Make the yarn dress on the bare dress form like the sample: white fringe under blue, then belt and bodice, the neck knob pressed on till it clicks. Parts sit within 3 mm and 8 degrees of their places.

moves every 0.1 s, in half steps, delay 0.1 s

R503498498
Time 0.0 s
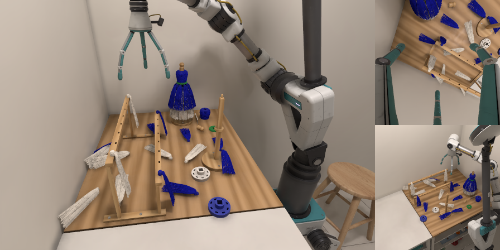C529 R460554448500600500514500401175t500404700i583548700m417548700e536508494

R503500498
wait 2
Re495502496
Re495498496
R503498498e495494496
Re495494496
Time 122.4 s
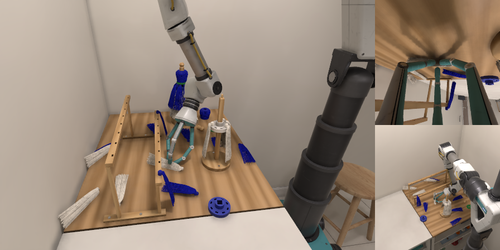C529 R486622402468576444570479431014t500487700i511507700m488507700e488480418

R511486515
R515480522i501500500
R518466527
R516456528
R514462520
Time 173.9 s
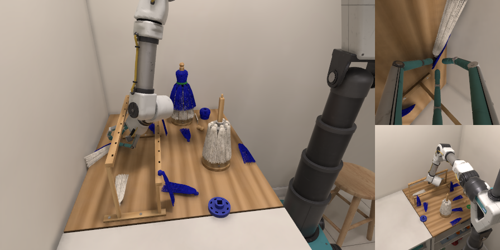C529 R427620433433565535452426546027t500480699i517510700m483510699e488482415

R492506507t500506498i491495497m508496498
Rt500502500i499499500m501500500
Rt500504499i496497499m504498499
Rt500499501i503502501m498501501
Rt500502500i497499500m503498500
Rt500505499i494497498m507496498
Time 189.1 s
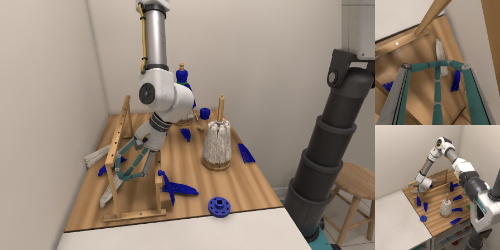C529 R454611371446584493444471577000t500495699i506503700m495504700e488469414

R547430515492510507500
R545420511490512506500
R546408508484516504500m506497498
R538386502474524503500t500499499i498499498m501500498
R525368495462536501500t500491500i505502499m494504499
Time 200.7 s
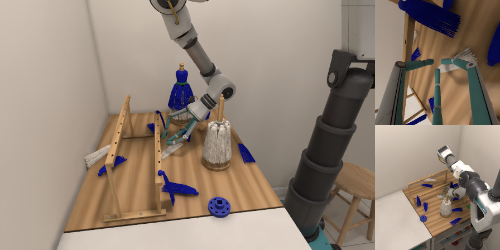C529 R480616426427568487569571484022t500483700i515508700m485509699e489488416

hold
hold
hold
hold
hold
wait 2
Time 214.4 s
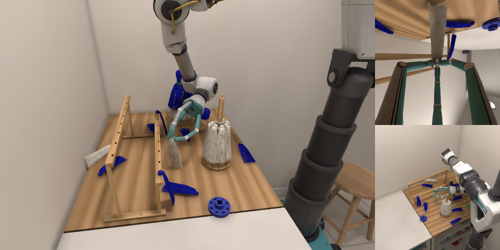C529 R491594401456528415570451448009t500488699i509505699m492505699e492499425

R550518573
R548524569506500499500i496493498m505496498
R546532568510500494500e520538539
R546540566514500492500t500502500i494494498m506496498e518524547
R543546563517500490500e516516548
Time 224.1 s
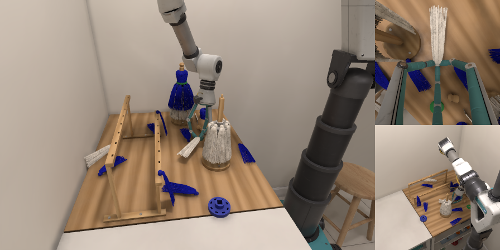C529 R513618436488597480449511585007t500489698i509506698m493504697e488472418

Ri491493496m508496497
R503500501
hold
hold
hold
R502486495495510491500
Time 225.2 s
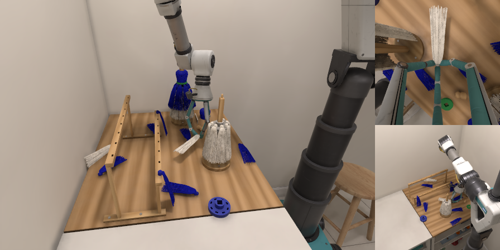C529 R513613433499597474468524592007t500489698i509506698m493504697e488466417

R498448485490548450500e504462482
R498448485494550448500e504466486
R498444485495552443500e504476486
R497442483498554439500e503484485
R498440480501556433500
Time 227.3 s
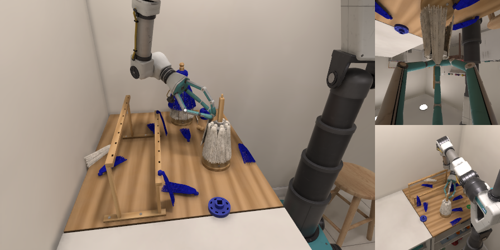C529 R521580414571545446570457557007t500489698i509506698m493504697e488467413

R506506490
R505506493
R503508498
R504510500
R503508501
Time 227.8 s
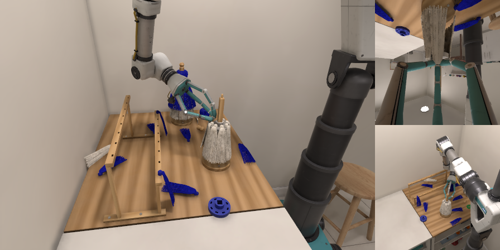C529 R522582413570547446572457555007t500489698i509506698m493504697e488467413

hold
hold
hold
R502502499
R502504499
R502504499
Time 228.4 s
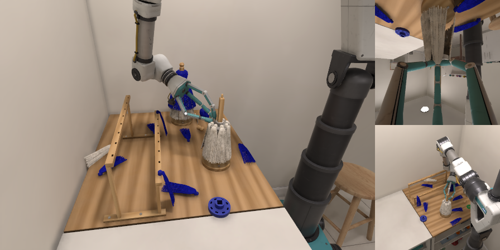C529 R522583413570547446572456555007t500489698i509506698m493504697e488468414

R503502501t500506498i493495497m505497498
Rt500502499i498498499m502499499
R501498502t500499500i501500500m499500500
R498494504t500499500i501501500m499501500
R492490507t500498500i501501500m498501500
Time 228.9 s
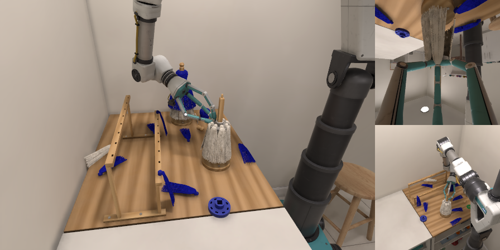C529 R522584413570547446572457555009t500488698i510506698m493505697e488469414

R483484514i501501500
R471478521501502502500t500498500i502501500m498501500
R442468528513510506500t500495501i505502501m495503501
R414458531527520510500t500495501m493504502
R395456525538532515500t500496501i504502501
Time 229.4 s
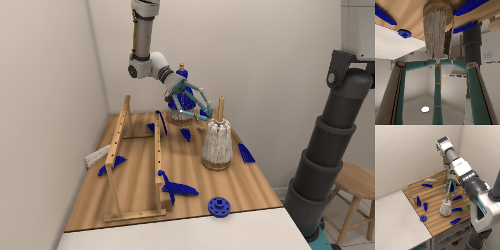C529 R517582416569548446573456553016t500485699i513508698m489506697e488468414

R392458516544542516500t500498500m496502501
R394464507546548520500
R398468503543552519500t500499500i501500500
R408474499537550520500e514440472
R421478499530546517500
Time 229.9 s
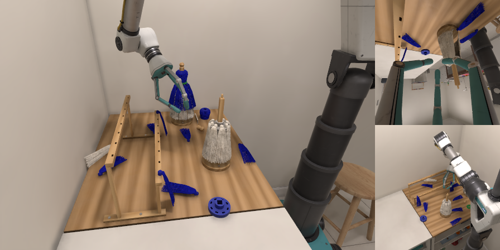C529 R492575419544572447589456514027t500480699i517510699m483510699e490452405

R448484497519532512500
R472490500511518507500
hold
hold
hold
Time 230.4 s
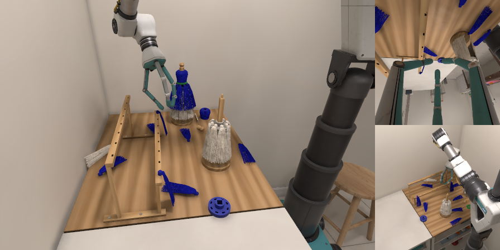C529 R482574419530581449592462494027t500480699i517510699m483510699e492447403

hold
B499500501
B491497507
B478492518
B464485530
B454481538
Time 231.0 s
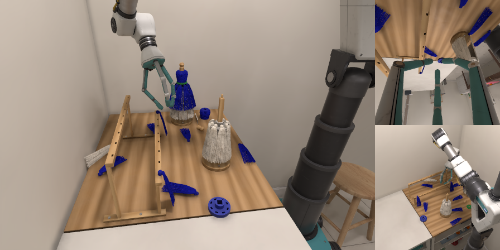C529 R482573418531581450593462496027t500480699i517510699m483510699e491447404

B449479541
B451480540
B459484534
B472490524
B487496511
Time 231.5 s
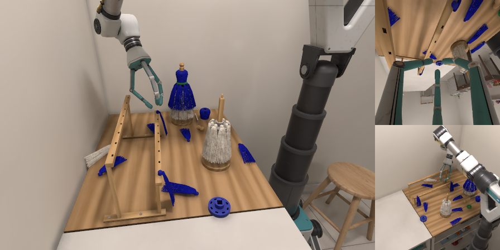C529 R471575423538581455592462510027t500480699i518510699m483510699e483447409

hold
hold
hold
hold
hold
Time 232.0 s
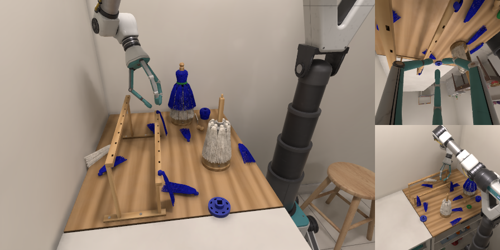C529 R472573422538581456592462511027t500480699i518510699m483510699e484446409

hold
hold
hold
R503498501
hold
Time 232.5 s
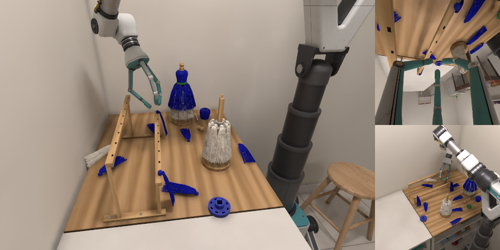C529 R471574422539581456592462511027t500480699i518510699m483510699e483447409

hold
R491474500506506510500
R478448501511514524500
R462418501518522536500
R454402503521528545500
R446394503521532550500
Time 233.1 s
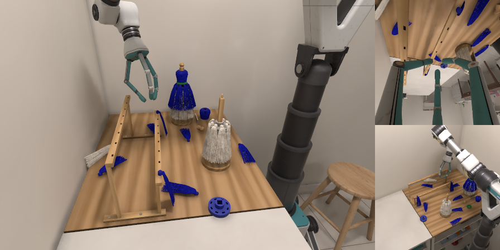C529 R465565422521589459597477499027t500480699i518510699m483510699e490435403

R442394503520534551500
R435406503516536553500
R427426505513538550500
R412478506506542535500
R396534511497548515500
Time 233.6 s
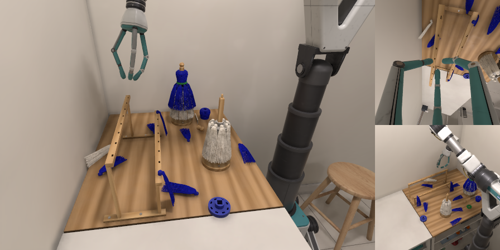C529 R450549423483593468597509477027t500480699i518510699m483510699e502421395

R385586512487550494500
R381618513480552477500
R388638513479548471500
R404646513479542471500
R429642513483532478500
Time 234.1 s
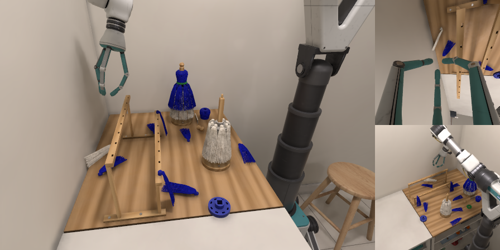C529 R425571425482592466583496444027t500480699i518510699m483510699e487441404

R453632511485520486500
R475616509488510495500
R491602508491502500500
R500596504494494506500
R505596504495488507500
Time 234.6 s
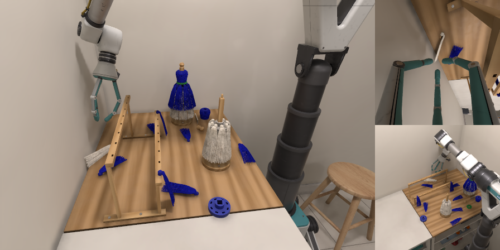C529 R419593426485590460577486438027t500480699i518510699m483510699e479459414

R509598500496484509500
R509596500498482508500
R509582495498484505500
R506564494499486503500
R505538497
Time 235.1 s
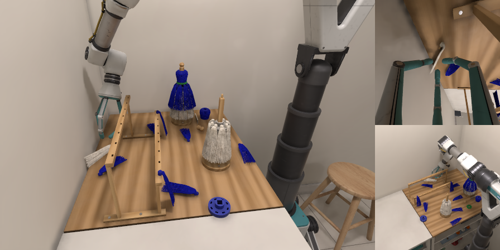C529 R420611425486589456584488447027t500480699i518510699m483510699e477475422

R503518498
hold
R503498498500498500500
hold
hold
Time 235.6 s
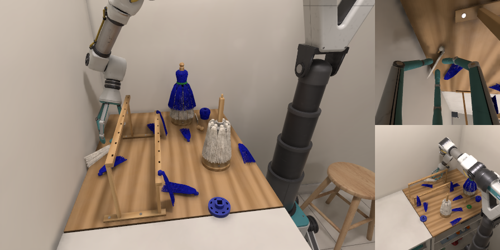C529 R420615425487589456586488450027t500480699i518510699m483510699e477480425

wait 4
R504496500
hold
hold
R504496500
hold
hold
R503504498499498498500
R503514494498496497500
R504522491495494496500
R503526489495494496500
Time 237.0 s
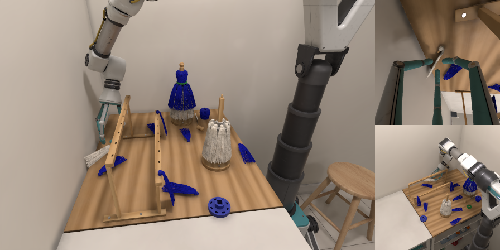C529 R420616425488589455586487451027t500480699i518510699m483510699e477481425

R503524489
R503522489t500502500i498499500m502499500
R501514490i497499499
R503510494t500506498i492495497m508495497
Rt500499500i501500500m499500500
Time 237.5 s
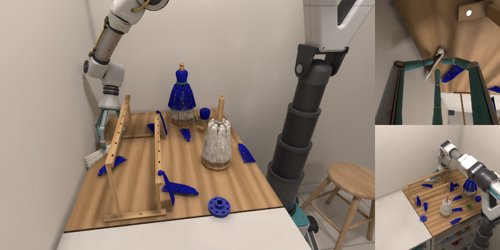C529 R420621422491588453587484453024t500481699i516509699m484509699e477486428

Rt500503499i497498499m504498499
Rt500499501i502501502m498501502
Rt500501500i498499500m502499500
Rt500504499i494497498m506497498
Rt500503501i498499501m503498501
Rt500502501i499500501
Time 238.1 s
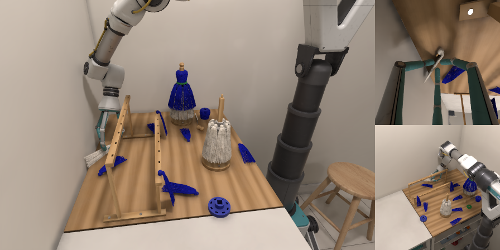C529 R420622422491588453587484453015t500485698i511506698m489506698e477487428

Rt500502501i500500502m501500502
Rt500505500i497498500m504498500
Ri497498500m505497499
Rt500505500i496498500m505497500
Rt500499500i496498500m500499500
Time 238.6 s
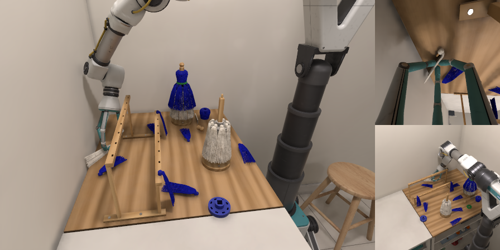C529 R420622422491588453587484453006t500490700i509505699m493504700e477487428

Rt500499500i496497500m499500500
Ri496497500
Rt500504499i498498499m505497499
Rt500509497i493496496m510494496
Ri493495496m510494496
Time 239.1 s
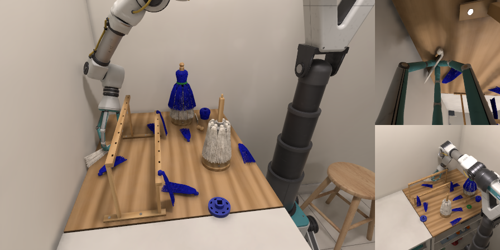C529 R420622422491588453587484453003t500490700i505503700m494503700e477487428

Rt500508497i492495496m509494496
R504494500
R505490502
R505484504
R504478507
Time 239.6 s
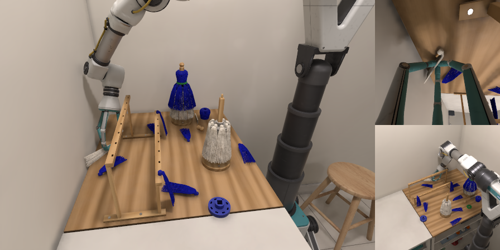C529 R420622422491588453587484453001t500491699i505503699m495503699e477487428

R505470509
R506464510
R505468509
hold
hold
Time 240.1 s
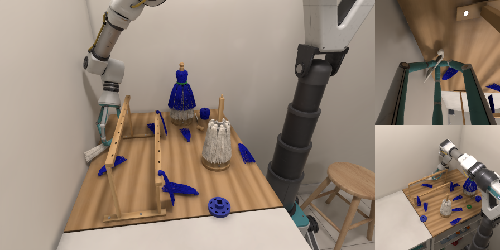C529 R420617424491588453587484453001t500491699i505503699m495503699e477483426

hold
hold
R507482501500494504500
R509468500500490509500
R512444498501484513500
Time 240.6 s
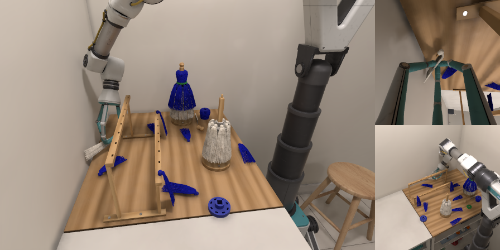C529 R421615424491588453588485454001t500491699i505503699m495503699e477482426

R514424497502478515500
R513404495502474515500
R511390496503474514500
R510384494503478510500
R513382495502486508500
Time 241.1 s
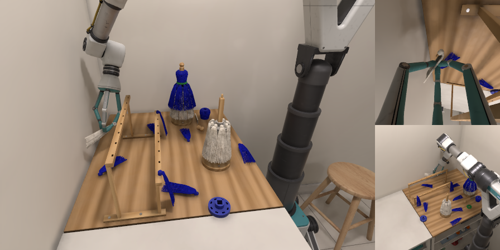C529 R422599423489588453595495468001t500491699i505503699m495503699e477469420

R523376496499494503500
R539372496497504499500
R566372499495518496500
R598378502492530493500
R627402506486542492500
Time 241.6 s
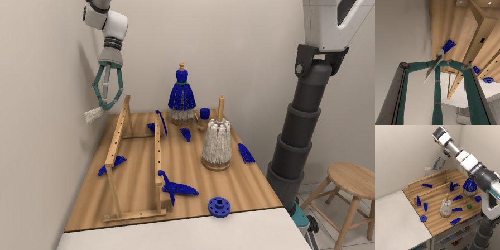C529 R429575423487587453594496467001t500491699i505503699m495503699e482451410

R650430509482548489500
R665468512478554490500
R675500513477556488500
R678528514474558487500
R675548513473558485500
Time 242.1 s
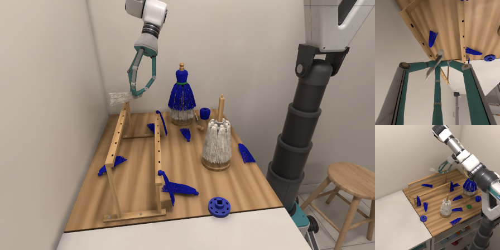C529 R458565425475582449577485438001t500491699i505503699m495503699e488436405

R672566511471558482500
R667578511470558480500
R657588510469558478500
R646594509469558478500
R623602506469558478500
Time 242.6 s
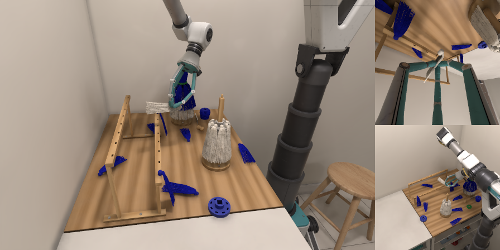C529 R490579427464576446544462418001t500491699i505503699m495503699e479455418

R596608503467558478500
R553614495467556478500
R508616491466554480500
R456608484469548486500
R418596477472540491500
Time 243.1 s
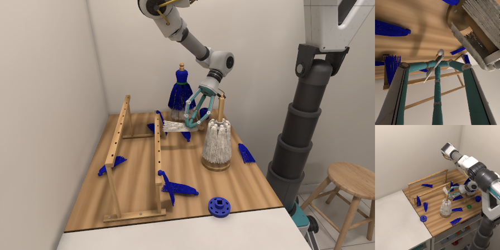C529 R502601427453569445505440420001t500491699i505503699m495503699e478492429

R401582476477532497500
R405572478484524500500
R434560485
R464548493497508502500t500506498i491495496
R486536496
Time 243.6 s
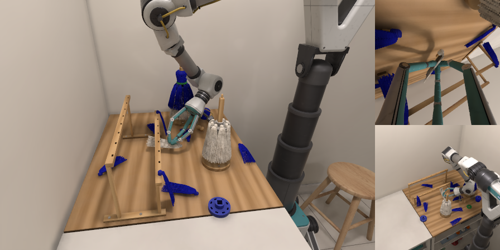C529 R484616423445563445489430430001t500491699i505503699m495503699e480500431

R497526499t500505499i493496497m507495497
R500516500t500502499i498499499m502498499
Rt500499500i501500500m499500500
Ri501501500m499501500
Rt500498500i502501500m498501500
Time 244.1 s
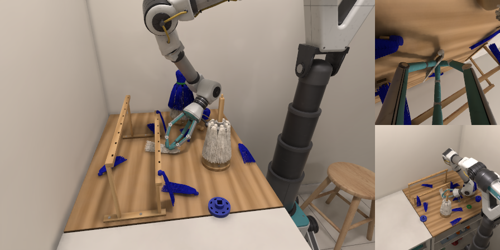C529 R483621423444562446489429430003t500490699i505504699m494504700e481503431

Rt500498500i502501500m498501500
Rt500497500i503502500m497502500
Ri504502500m496502500
hold
hold
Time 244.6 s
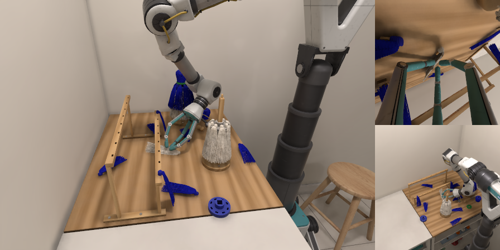C529 R483621423444563446489430430013t500486699i510506699m489506700e481503431

Rt500498500i503501500m497502500
R504496502t500496500i504502500m496502500
R504492507t500497500i504502500
R507486517
R508480526
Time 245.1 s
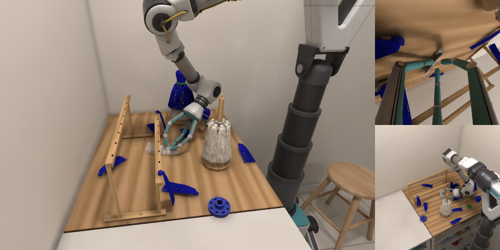C529 R484620424444563446489430430022t500483699i515509699m485509700e481503432

R510466529
R508456530
R507462521
hold
hold
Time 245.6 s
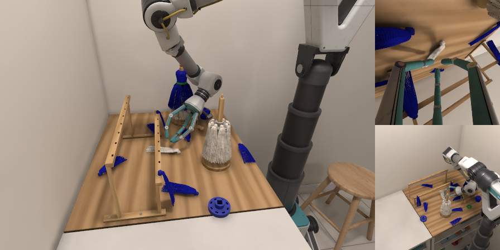C529 R485615429444563446489430430022t500483699i515509699m485509700e480501432

R503494501
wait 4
R502500499
hold
hold
hold
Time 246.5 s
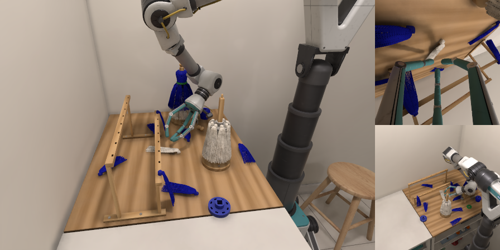C529 R485614429444563446489430430022t500483699i515509699m485509700e480500432

R502498499
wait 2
R505494497516486507500
R510492497534472515500
R513488495555454524500
R514488492567442529500
R514486492575434531500
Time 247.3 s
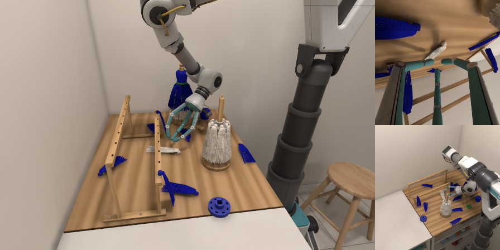C529 R486614429446566449502440420022t500483699i515509699m485509700e479497431

R513486490577428530500
R513484490576424528500
R510486490574420525500
R510486490572418521500
R509488488571416520500
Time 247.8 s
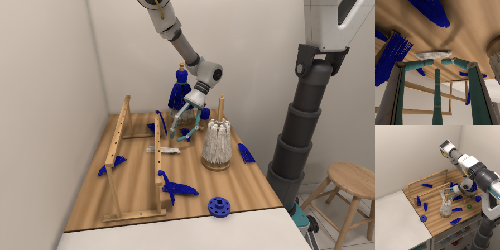C529 R488612428452579461551489415022t500483699i515509699m485509700e477484426

R510488490571414515500
R511488487569412512500
R509488488565410509500
R508490486563408506500
R508492486561406502500
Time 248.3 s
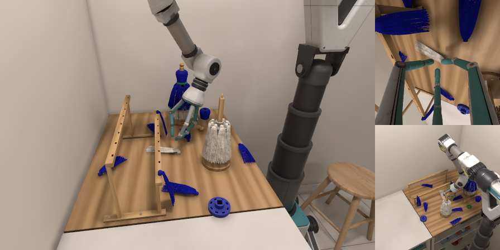C529 R490611427462590478590530469022t500483699i515509699m485509700e477467422

R507494484560406500500
R509498483555406496500
R510502481553408493500
R512510477548414491500
R516518475542422490500
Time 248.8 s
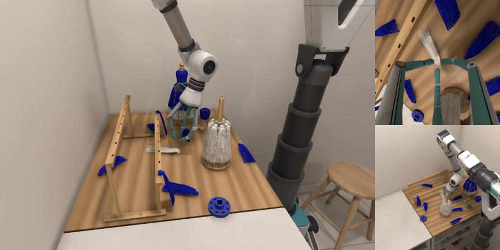C529 R492611425472596494587528540022t500483699i515509699m485509700e479459417

R517526474535436492500
R517530477526450492500
R514524485516468496500
hold
hold
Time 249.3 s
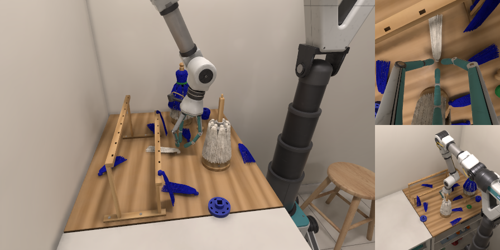C529 R495616421477597504568513572022t500483699i515509699m485509700e479461415

hold
hold
hold
R497512502
R492528502500502500500
R490538503
